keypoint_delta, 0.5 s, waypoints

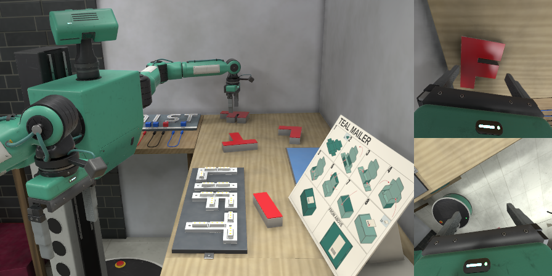R -259 384 604, 0 100 0, -36 0 -93, 110. L 113 536 1943, 0 100 0, -30 0 -96, 110. Base. Camera 606, -1 34 94, 100 4 0

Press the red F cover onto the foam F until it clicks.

R500500500500500500500500500 L496509509502500501498499502
